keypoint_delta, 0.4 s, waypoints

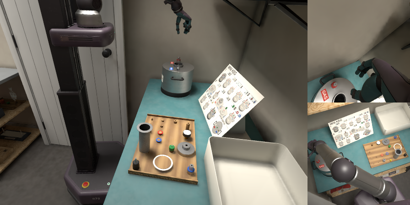R 195 206 1265, 0 100 0, 91 0 42, 39, tips 15 20 124, 24 74 125, 7 74 125, -10 40 66, -21 40 59. Base. Camera 1394, 2 51 86, 100 -4 0

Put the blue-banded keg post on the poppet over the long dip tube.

R495549346490500514508500488t500500500i500500500m500500500r500500500l500500500 B500500500
